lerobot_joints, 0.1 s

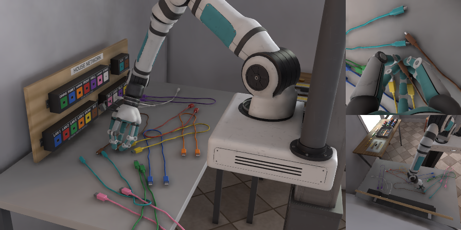R joints 26 53 98 42 46 40, 562 -115 21, 9 49 -87, -16 -85 -49, 24, tips 0 -25 147, 13 -4 148, 10 14 147, -11 14 147, -15 -5 148. Torso joints 731. Base. Camera -10 988 707, 29 -86 -41, -94 -33 3
{"j1.pos": 26.4, "j2.pos": 53.4, "j3.pos": 98.1, "j4.pos": 41.8, "j5.pos": 45.7, "j6.pos": 40.0, "grip.pos": 15, "thumb_x.pos": 0.0, "thumb_y.pos": -24.9, "thumb_z.pos": 147.0, "index_x.pos": 13.3, "index_y.pos": -4.1, "index_z.pos": 148.3, "middle_x.pos": 10.4, "middle_y.pos": 13.6, "middle_z.pos": 146.9, "ring_x.pos": -10.7, "ring_y.pos": 14.2, "ring_z.pos": 146.7, "little_x.pos": -15.4, "little_y.pos": -4.7, "little_z.pos": 147.5, "t1.pos": 730.7, "forward.pos": 0.0, "left.pos": 0.0, "turn_left.pos": 0.0}

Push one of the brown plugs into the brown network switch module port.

{"j1.pos": 27.7, "j2.pos": 54.5, "j3.pos": 97.1, "j4.pos": 44.0, "j5.pos": 48.3, "j6.pos": 37.2, "grip.pos": 16, "thumb_x.pos": 0.0, "thumb_y.pos": -22.9, "thumb_z.pos": 147.0, "index_x.pos": 13.1, "index_y.pos": -4.3, "index_z.pos": 148.4, "middle_x.pos": 11.0, "middle_y.pos": 15.2, "middle_z.pos": 147.7, "ring_x.pos": -11.5, "ring_y.pos": 15.9, "ring_z.pos": 147.6, "little_x.pos": -15.9, "little_y.pos": -5.0, "little_z.pos": 147.4, "t1.pos": 730.7, "forward.pos": 0.0, "left.pos": 0.1, "turn_left.pos": 0.0}
